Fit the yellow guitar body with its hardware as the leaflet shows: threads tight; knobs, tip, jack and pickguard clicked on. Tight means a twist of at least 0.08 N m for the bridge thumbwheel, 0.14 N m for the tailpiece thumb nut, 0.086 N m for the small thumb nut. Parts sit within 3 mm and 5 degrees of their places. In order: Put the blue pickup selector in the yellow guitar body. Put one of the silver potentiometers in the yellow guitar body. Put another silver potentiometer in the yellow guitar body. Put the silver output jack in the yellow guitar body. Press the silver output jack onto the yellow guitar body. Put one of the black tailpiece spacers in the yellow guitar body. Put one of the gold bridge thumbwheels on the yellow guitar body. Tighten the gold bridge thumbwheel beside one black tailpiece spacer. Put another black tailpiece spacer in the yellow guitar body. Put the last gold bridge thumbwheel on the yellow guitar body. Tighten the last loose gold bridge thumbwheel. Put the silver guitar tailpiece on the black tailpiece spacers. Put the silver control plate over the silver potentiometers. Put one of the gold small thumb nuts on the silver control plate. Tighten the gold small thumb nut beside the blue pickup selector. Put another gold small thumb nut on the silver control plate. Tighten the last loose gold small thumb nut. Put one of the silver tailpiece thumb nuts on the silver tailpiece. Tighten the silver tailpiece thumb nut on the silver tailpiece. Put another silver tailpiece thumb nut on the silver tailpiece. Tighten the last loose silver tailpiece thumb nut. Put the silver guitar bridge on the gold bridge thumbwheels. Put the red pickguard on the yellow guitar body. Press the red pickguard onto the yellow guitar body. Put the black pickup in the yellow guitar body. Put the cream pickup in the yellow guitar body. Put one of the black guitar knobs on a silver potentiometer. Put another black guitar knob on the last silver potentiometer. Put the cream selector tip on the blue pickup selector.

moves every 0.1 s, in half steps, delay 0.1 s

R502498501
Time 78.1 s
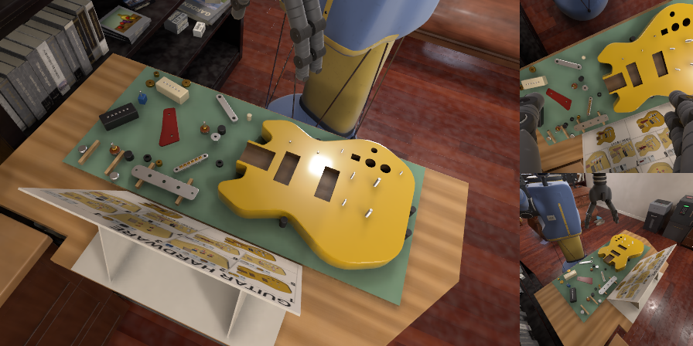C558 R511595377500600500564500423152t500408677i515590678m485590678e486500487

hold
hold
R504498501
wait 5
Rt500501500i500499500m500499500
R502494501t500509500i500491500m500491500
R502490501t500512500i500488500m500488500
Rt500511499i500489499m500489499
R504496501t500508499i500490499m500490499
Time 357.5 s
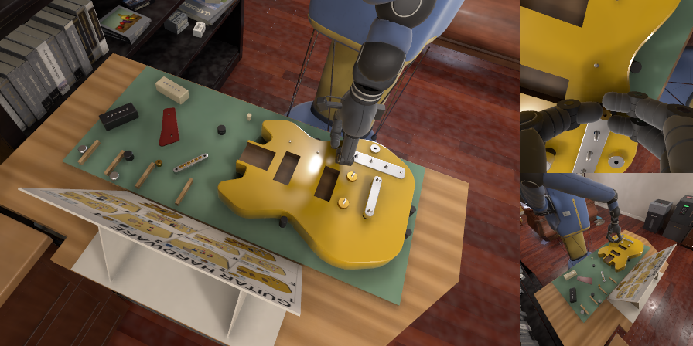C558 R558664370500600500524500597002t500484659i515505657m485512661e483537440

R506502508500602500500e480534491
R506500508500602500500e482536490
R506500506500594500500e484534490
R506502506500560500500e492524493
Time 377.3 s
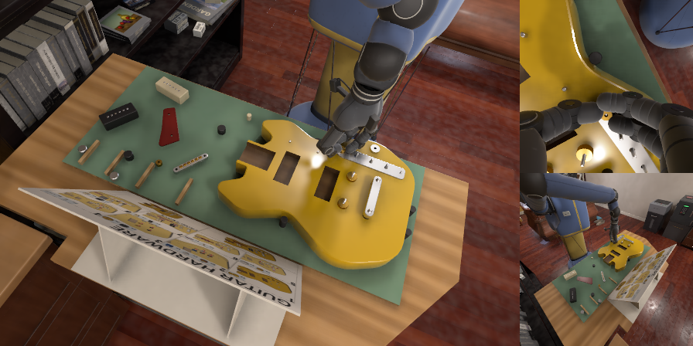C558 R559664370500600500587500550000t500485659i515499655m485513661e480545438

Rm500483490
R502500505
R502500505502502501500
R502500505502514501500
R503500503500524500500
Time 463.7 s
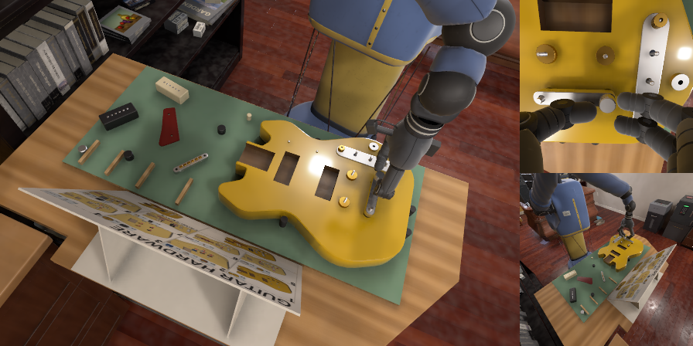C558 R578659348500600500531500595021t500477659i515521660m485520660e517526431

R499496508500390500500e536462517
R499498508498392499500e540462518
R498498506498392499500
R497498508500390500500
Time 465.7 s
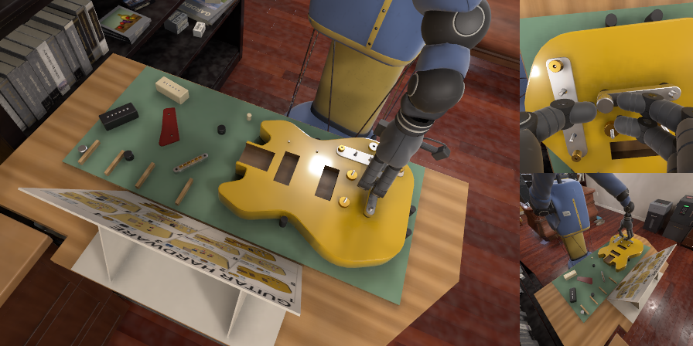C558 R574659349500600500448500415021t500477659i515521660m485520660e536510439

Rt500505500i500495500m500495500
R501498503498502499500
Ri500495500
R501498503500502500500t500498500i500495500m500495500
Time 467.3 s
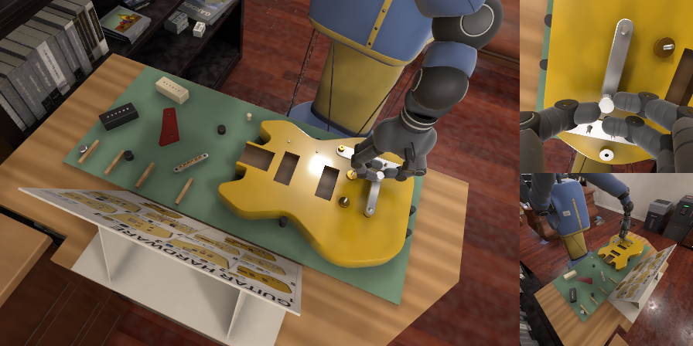C558 R576659350500600499405501530006t500482658i515517660m485505657e519521434

R507500498500608500500
R506500496500608500500
R504500495500606500500
R504500495501606498500e478546479
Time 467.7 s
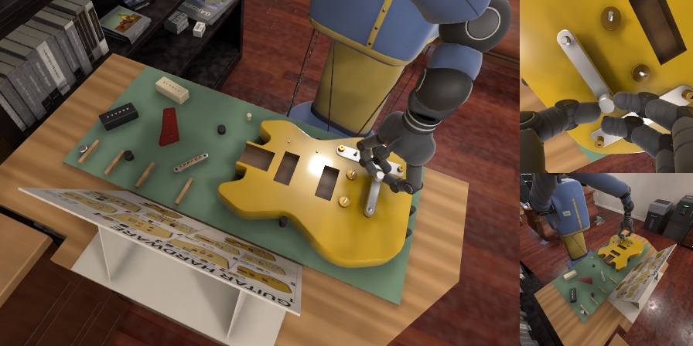C558 R578659349500600499455501589006t500482658i515517660m485505657e512530430

R502500494501606498500t500507497i500491497m500498500
R501500496501606498500
R499500496500608500500
R499500496500608500500e483544483
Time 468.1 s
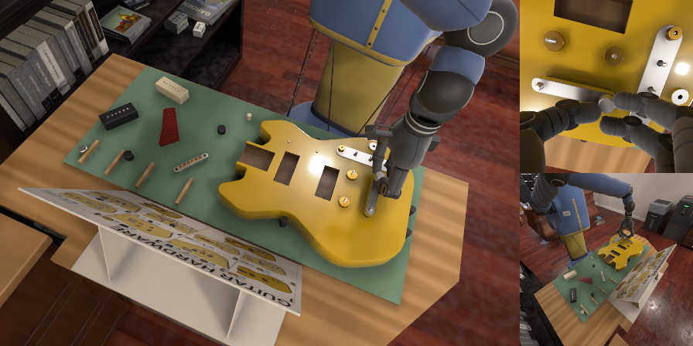C558 R578659348501600499530501595005t500483659i515516661m485503657e506539427

R497502497501608498500
R497502497501606498500
R496502499500604500500e483540488
R496502501500602500500
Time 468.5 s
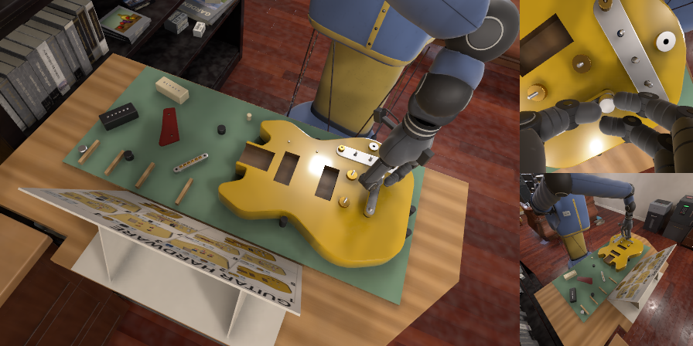C558 R577659347501600500589500546004t500483659i515517661m485503657e502548424

R496502501500602500500
R495502502500604500500e484538490
R497502503500602500500
R497502503500600500500
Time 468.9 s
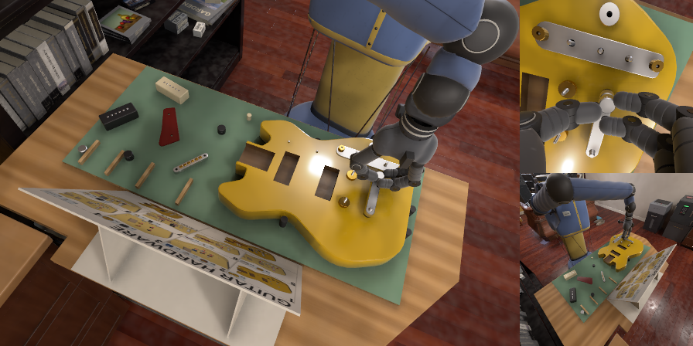C558 R575659346500600500596500473004t500483659i515517661m485503657e499555422

R499502504500598500500e492516497
R498502506500594500500e499492504
R500500506500590500500
R501500504500586500500e492516497
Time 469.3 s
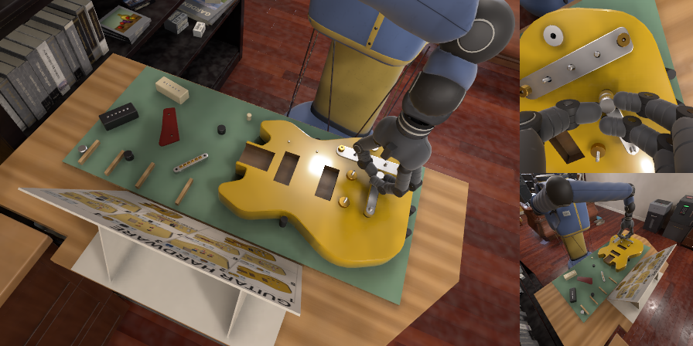C558 R574659347500600500556499417004t500483658i515517661m485503657e497557422

R501500504500586500500e499494504
R502500505500576500500e502486505
R501500503500544500500
R502500501
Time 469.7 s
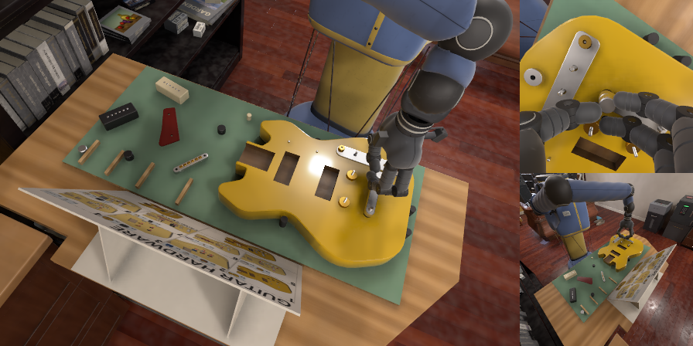C558 R574659348500600500502500400004t500483659i515517661m485503657e496557422

Ri500490495
hold
Rt500504498i500493497
Rt500501499i500498499e506490502
R503498499499486502500t500499500i500501500m500501500e514468507
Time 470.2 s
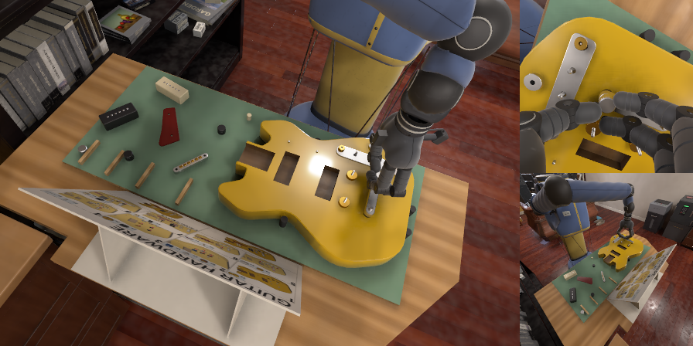C558 R574659348501600500500500400004t500483659i515517661m485503657e496557422

R503498497499456502500t500498500i500503500m500503500e522454510
R504498495500430500500t500497500i500504500m500504500
R504498495500416500500t500495500i500506500m500508501
R505498493500406500500t500494500i500504500m500514502e521470505
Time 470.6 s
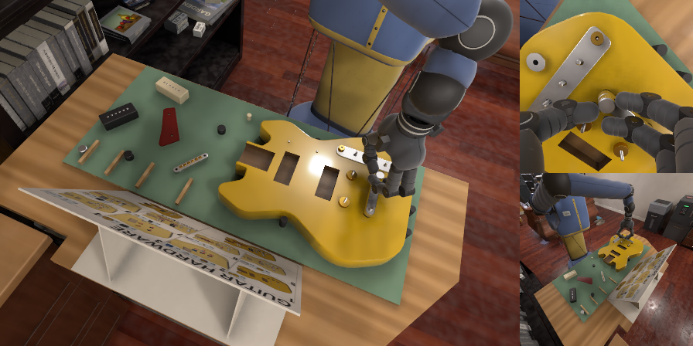C558 R574659347500600500535500406011t500480659i515520661m485506657e499549424

R508496494500402500500t500498500i500501500m500513503e528464506
R510496497499400502500i500499499m500509502e527464507
R509496499499398502500t500502500e525466509
R507496498500400500500e515480505
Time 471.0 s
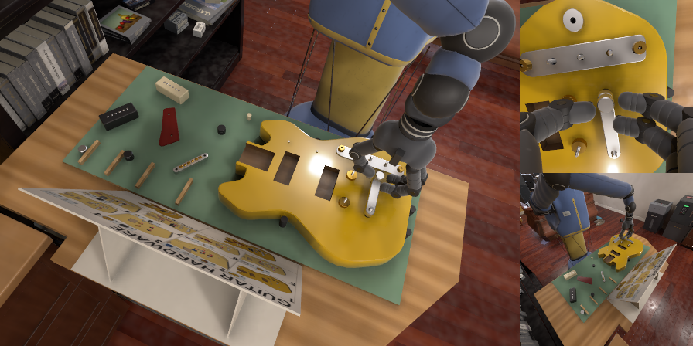C558 R575659346500600500588500453022t500476659i515522661m485519660e505542426

R506498500500406500500i500499500
R506498502500414500500m500501500
R508498503500408500500
R509496503500398500500e530464511
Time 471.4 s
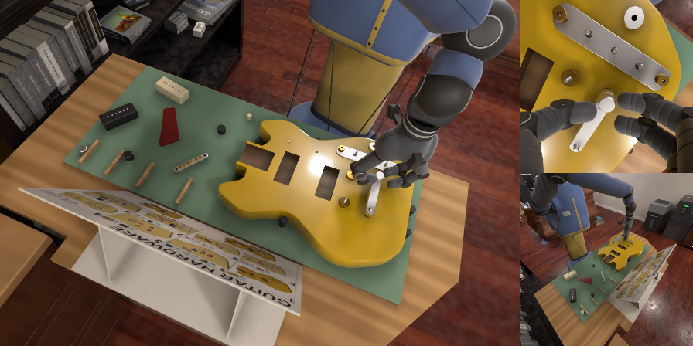C558 R576659346500600500598500519021t500478659i515521660m485521660e509537427

R509496505499392502500e535458515
R506496506497390501500e535458515
R506498508500390500500e533462516
R504498508500392500500e535464516
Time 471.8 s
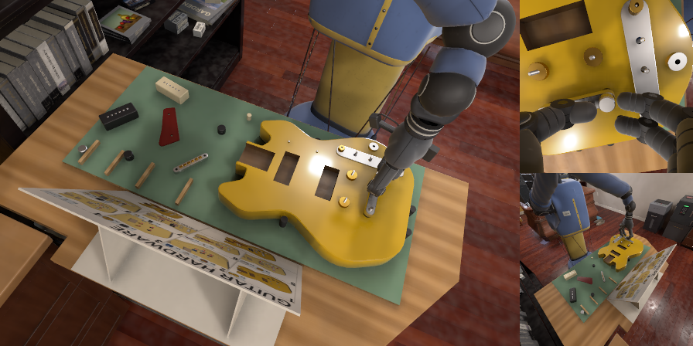C558 R578659347500600499556501583021t500478659i515521660m485521660e516528430

R502498507500392500500
R501498509500392500500
R499498508500390500500e540464518
R499496508498388499500e545462518
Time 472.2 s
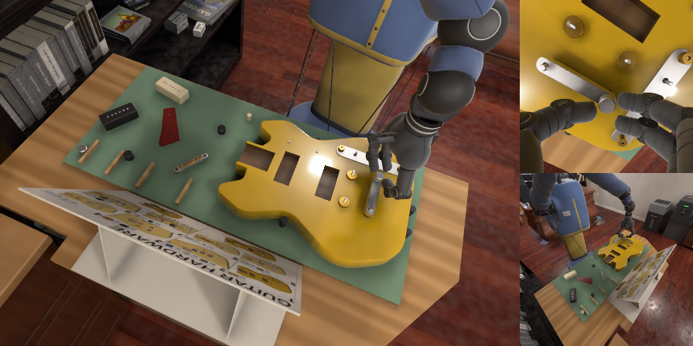C558 R578659348500600500490500599021t500478659i515521660m485521660e524520434

R497496508498390499500e545466518
R497498508500398500500
R496498505500410500500
R497498503500416500500e521488505
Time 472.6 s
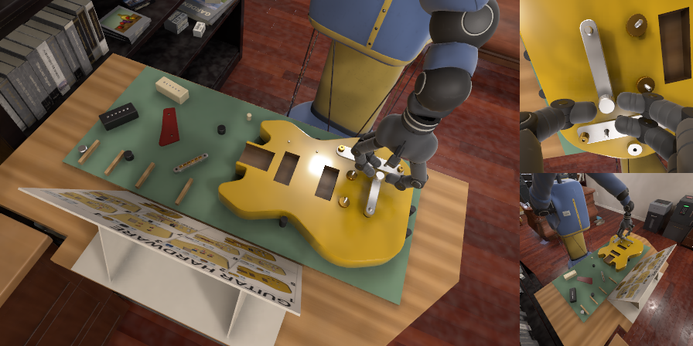C558 R577659350500600500417500556021t500478659i515521660m485521660e534512438

R495498502500418500500e498500499
R496498501500418500500e496502499
R496498501498418499500e494504498
R496498501497418501500e498502499
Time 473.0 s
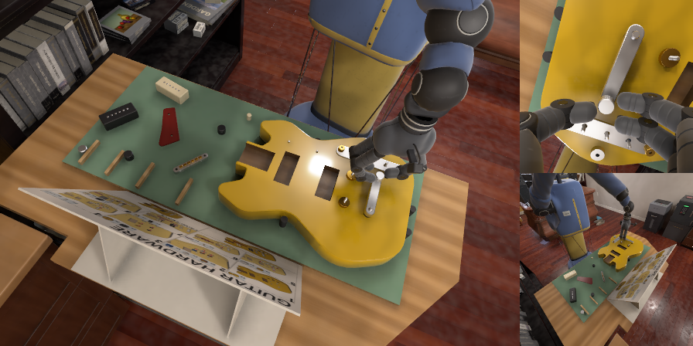C558 R576659350500600500400500499021t500478659i515521660m485521660e537510439

R496498501499418502500e489508494
R498498499502418501500
R497500497500416500500e498506495
R499500497499418502500e496508494
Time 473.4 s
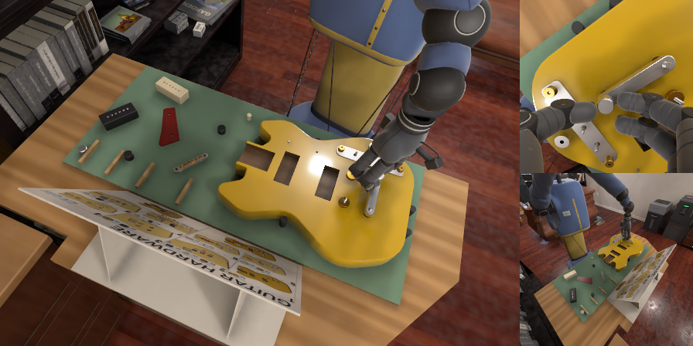C558 R575659349500600500419500442021t500478659i515521660m485521660e537510439

R498498499500430500500e486512493
R500498500500462500500
hold
hold
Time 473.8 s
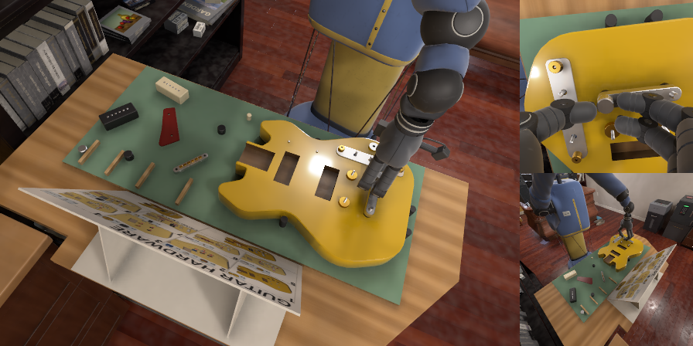C558 R574660349501600500448500415021t500478659i515521660m485521660e535510439

hold
Rt500505500i500495500m500495500
hold
R501496503500502500500i500495500m500495500
Rt500498499i500495499m500495500
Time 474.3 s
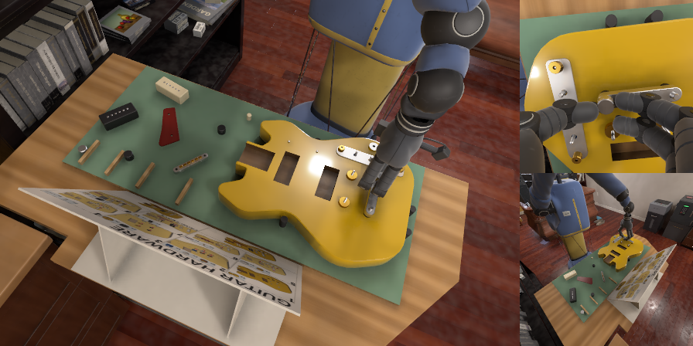C558 R574660349500600500447500415015t500480659i515518660m485518660e536510439

R499498502500502500500i500500499m500495500
R501498503500504500500m500495500
R503498503500512500500m500495500
R502498505500528500500m500495500
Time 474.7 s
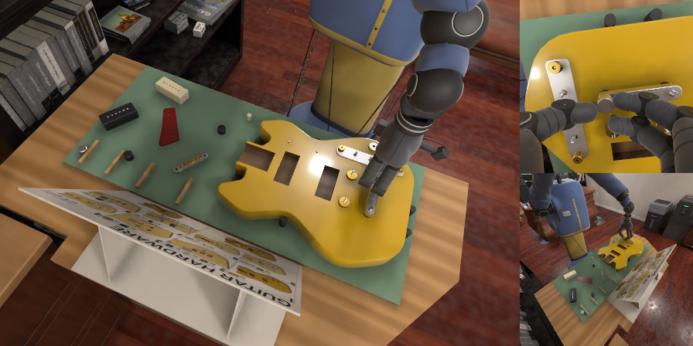C558 R574660349501600500446500416013t500479658i515517660m485512660e535510439

R502498505500562500500t500502500i500499500m500500499
R506498506500594500500t500505499i500497499m500499499
R507500505500608500500t500507497i500495498m500498498
R507498505500606500500t500507497i500494498m500497498
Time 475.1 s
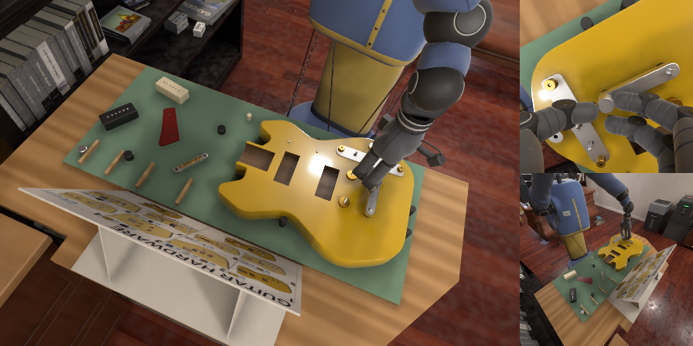C558 R575659350501600500416500446010t500480658i515517660m485509659e529514438

R508498503500608500500t500507497i500494497m500496498
R508498501500608500500i500493497
R509498499502608501500
R507500498500608500500t500507497i500492497m500498500
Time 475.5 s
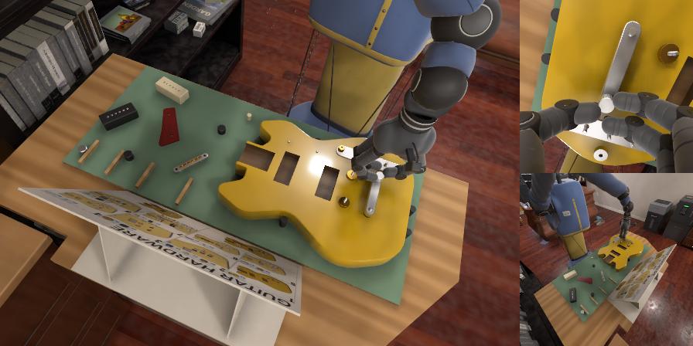C558 R576659350500600499402500521006t500482658i515516660m485505657e519521434

R507500498500608500500
R505500498500606500500e474544478
R506500496500606500500
R504500495500606500500
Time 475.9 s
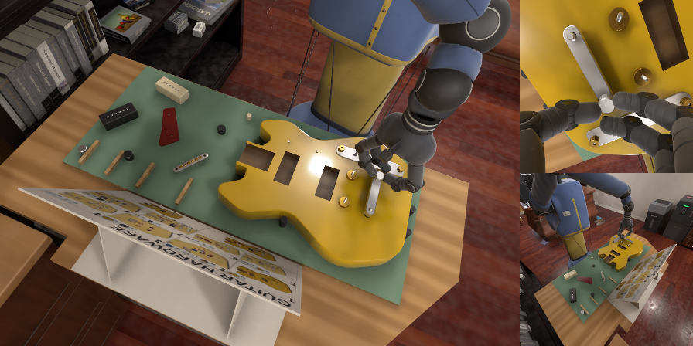C558 R577659349500600499446501584005t500482658i515516660m485504657e512530430

R502500494501606498500e477546481
R501500496501606498500
R499500496500608500500
R499500496500608500500
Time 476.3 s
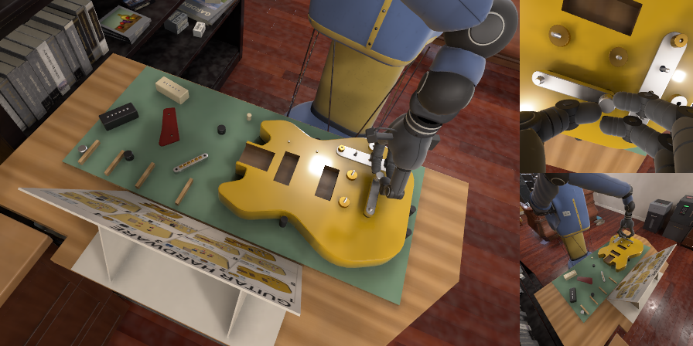C558 R578659348500600500521500598005t500483658i515516660m485503657e507539426

R499500497500606500500e482542485
R497500497500604500500
R496500499500606500500
R496500499500602500500e482538490
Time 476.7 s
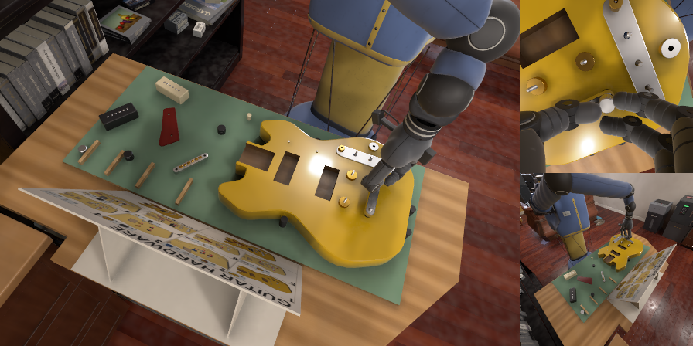C558 R577659347500600500584500555004t500483658i515516660m485503657e503548423

R496500501500600500500
R497500501500602500500
R497500503500602500500e486534493
R497500503498602499500
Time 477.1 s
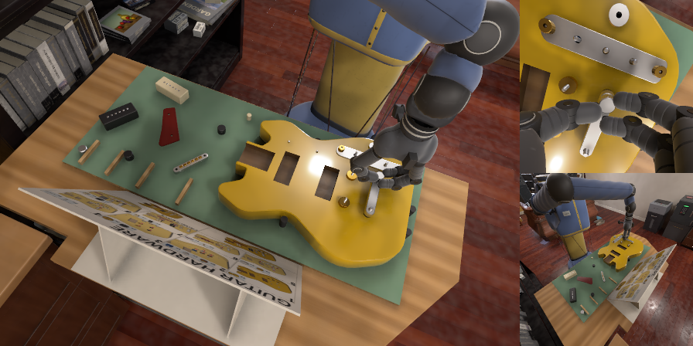C558 R575659346500600500599500483004t500483658i515517661m485503657e499555422

R499500504500598500500e495502502
R499500504500594500500e501490504
R501500504500588500500
R501500504500588500500e492514499
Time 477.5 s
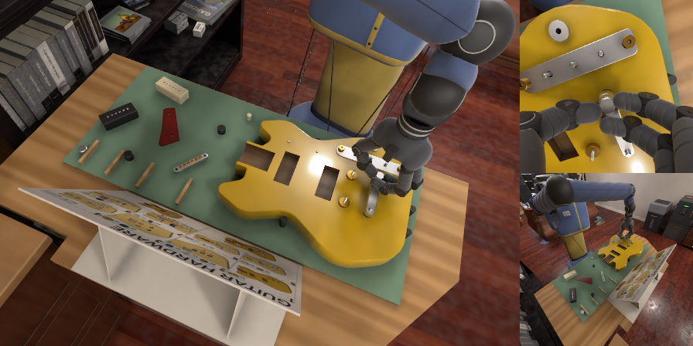C558 R574659347500600500563500422004t500483658i515517660m485503657e497557422

R501500504500586500500e499496502
R502500505500576500500e502494501
R503498503500544500500
hold
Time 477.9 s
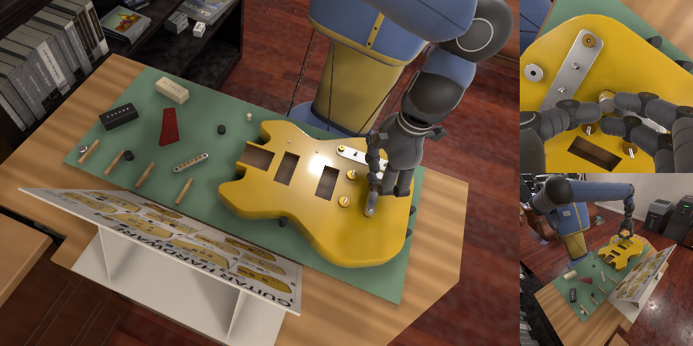C558 R574659348500600500507500400004t500483658i515517660m485503657e496557422

hold
Rt500506497e506492500
R503498499499490502500t500502499i500496499e511476506
R503498497499462502500t500499500i500501500e518460509
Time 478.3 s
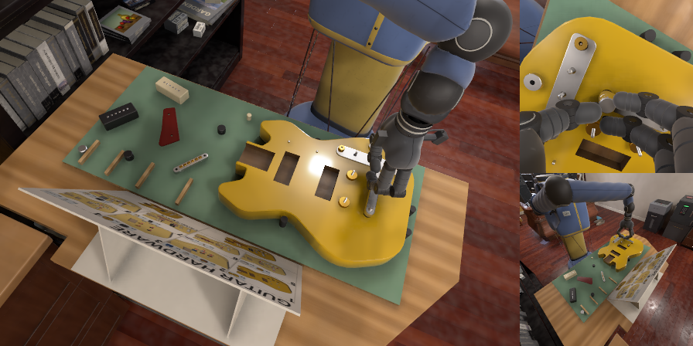C558 R574659348500600500500500400004t500483658i515517661m485503657e496556422

R504498495500434500500t500498500i500502500m500502500
R504498495500418500500t500497500i500503500m500504500e519468507
R504500495500410500500t500497499i500504499m500505500
R506496494499404502500t500494500i500505499m500513501
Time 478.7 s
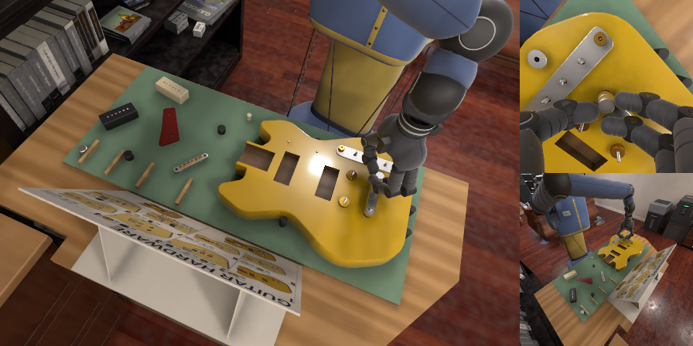C558 R574659348500600500532500405008t500481659i515518661m485504657e500549424

R508496496499400502500t500497500i500502500m500513502e525466507
R507496498500396500500t500500501m500510502
R506498500500400500500t500501500i500499500m500505502
R506498500500406500500t500501500m500503501
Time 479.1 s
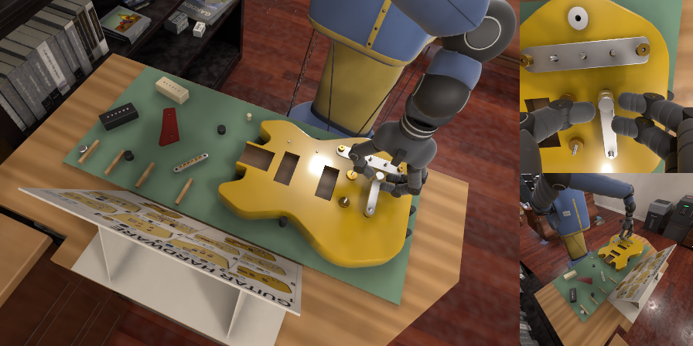C558 R575659346500600500591500458021t500476659i515522660m485518659e505541426

R508496501500412500500
R508496501500408500500
R509498503500400500500
R507498505499394502500
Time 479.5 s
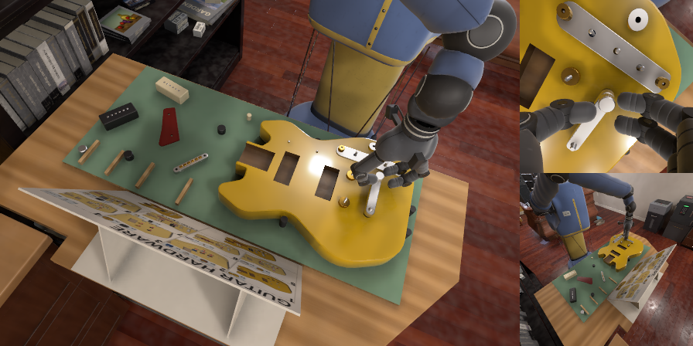C558 R576659346500600500597500524021t500477659i515521660m485521660e510535427

R506498506499390502500e533460514
R506496508500390500500e536458517
R504496508500390500500e536460517
R504498508500392500500
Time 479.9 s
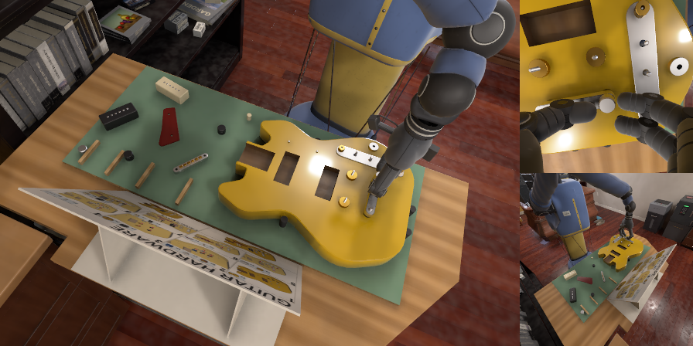C558 R578659347500600500551500586021t500477659i515521660m485521660e517526430

R501498509500392500500e535464516
R501498509500392500500e538464518
R497496508498390499500e540464518
R497498508500388500500e543468517
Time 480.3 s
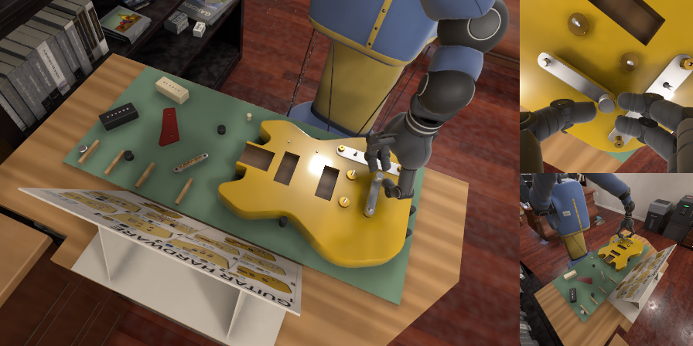C558 R578659349500600500473500596021t500477659i515521660m485521660e526518434

R495498507500394500500e542472515
R497498503500408500500e536478513
R497496503500416500500e525486509
R497498503500418500500e504498501
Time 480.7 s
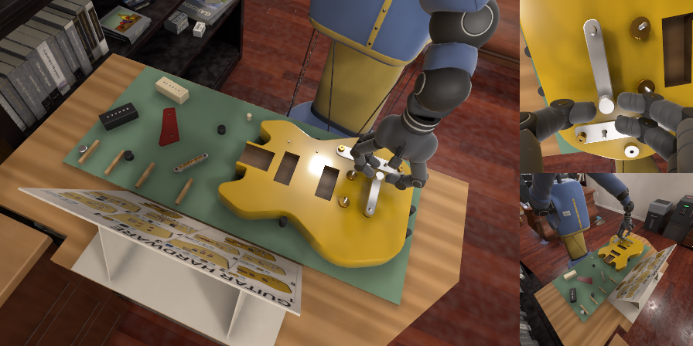C558 R577659350500600500414500552021t500477659i515521660m485521660e535511438

R495498502500418500500e494502500
R495500502500420500500e494504498
R496498501500418500500e499502497
R496498499499418502500e501502498
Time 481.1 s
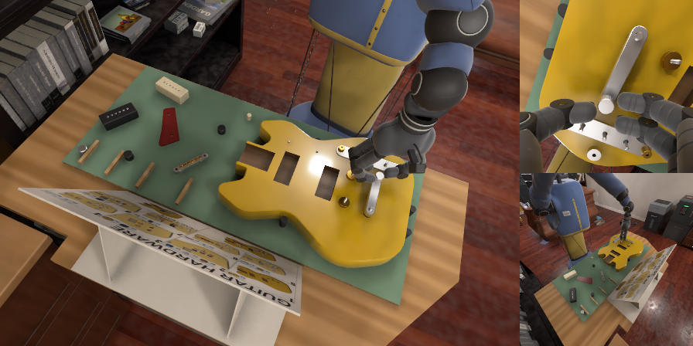C558 R576660350500600500400500494021t500477659i515521660m485521660e536510439

R498498499499418502500e499504496
R498500499500418500500e491508495
R497498497500418500500e499504496
R497500497500426500500e503504497
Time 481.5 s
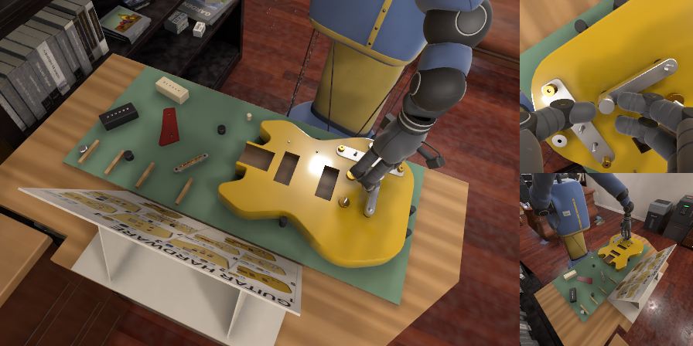C558 R575660349500600500421500438021t500477659i515521660m485521660e536510439

R500498500499454502500
hold
hold
hold
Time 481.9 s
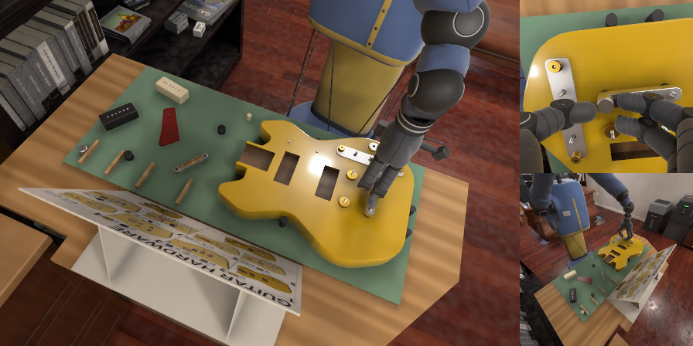C558 R574660349500600499448499415021t500477659i515521660m485521660e538510439

Rt500505500i500495500m500495500
R502498501501502498500
Rt500505500i500495500m500495500
R501496503t500498500i500495500m500495500
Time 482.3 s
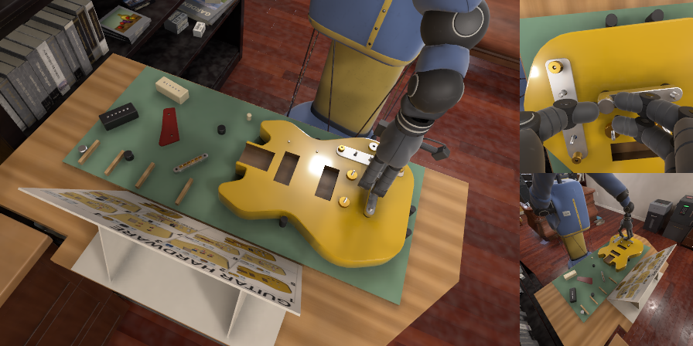C558 R574660349500600500447500415014t500481659i515517660m485517660e537510439

R501496503500502500500i500499500
R501498503500504500500i500500499m500495500
R501500503500514500500m500495500e480514491
R503498503500528500500m500495500e457526485
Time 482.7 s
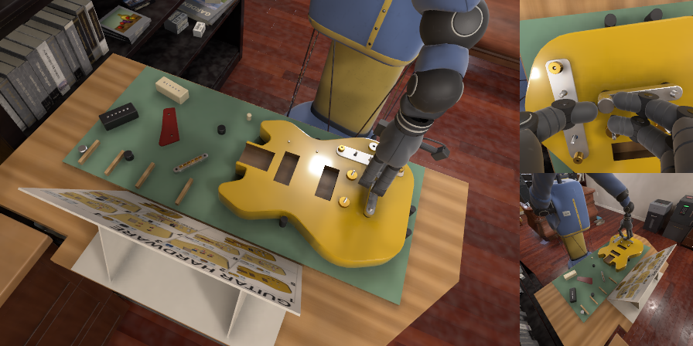C558 R574660349501600500445500416013t500478659i515517660m485512660e537510439

R502498505501560498500t500502500m500501500e437538480
R504498506501590498500t500505498i500497499m500500499
R507498505502604501500t500507497i500495498m500498498
R509498505502606501500t500508496i500494497m500495497
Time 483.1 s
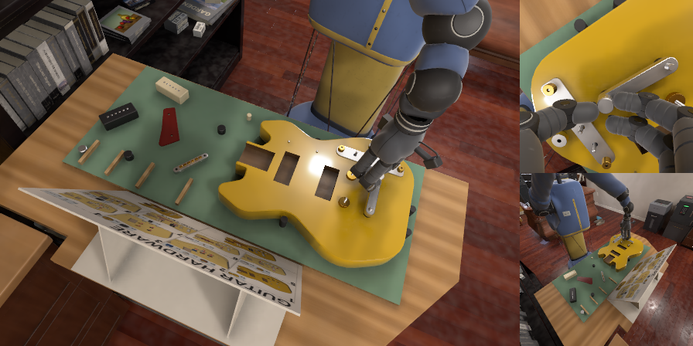C558 R575660350502600500412501453010t500481658i515516660m485510659e525516437

R510498501502608501500t500506497m500496498
R508498501502608501500t500507497i500493497m500497499
R509498499502608501500m500498500
R507500498500608500500t500507497i500492497
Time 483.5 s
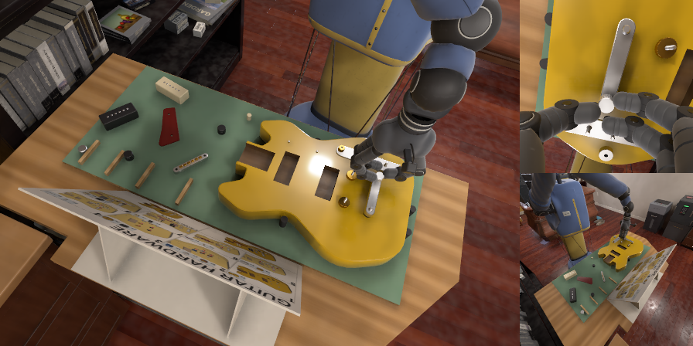C558 R576660350501600500404501529006t500482658i515516660m485505657e516524433

R508500496500608500500m500499500
R506500496502606501500e478542479
R506500496502608501500
R504500495502608501500
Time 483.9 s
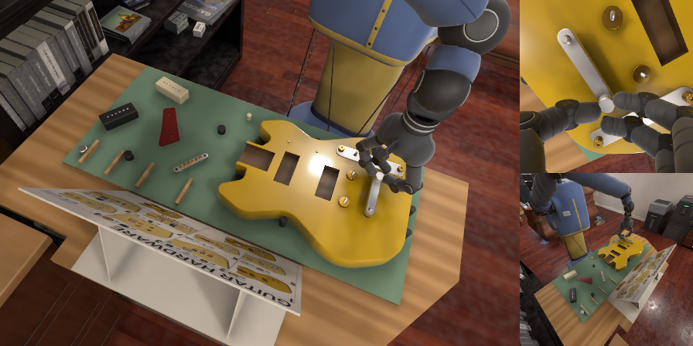C558 R578659349501600500452501588005t500482659i515517660m485504657e510533429

R502500494500606500500e486536485
R501500496500596500500e491524490
R501500496500586500500
R501500498501558498500
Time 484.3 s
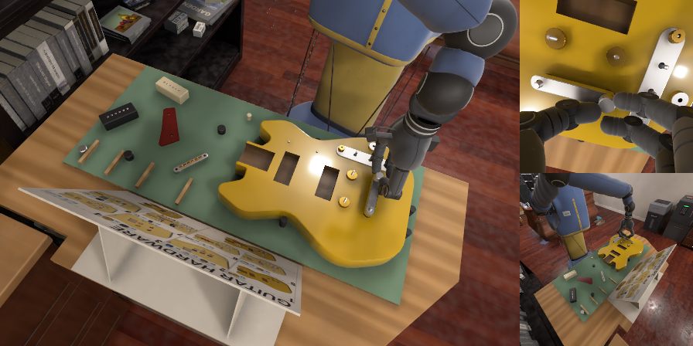C558 R578659348501600500524500597005t500483659i515517660m485504657e507539426

hold
R501500503500504500500
hold
Rt500507496i500490495m500498499
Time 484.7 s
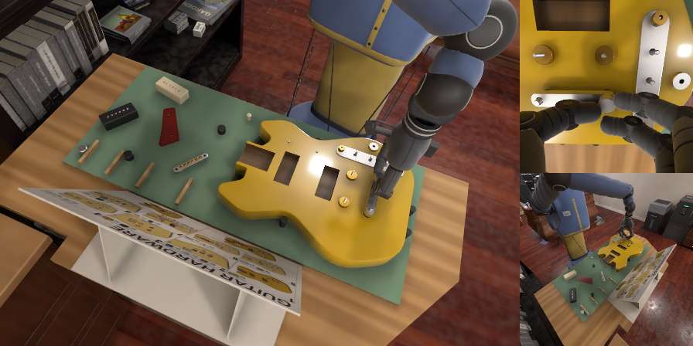C558 R578659347501600500542499591005t500483659i515517660m485504657e505542425

Rt500512493i500486493m500495497
R503498503499500502500t500516491i500483491m500493496
hold
R503498503500502500500t500516490i500482490m500496498
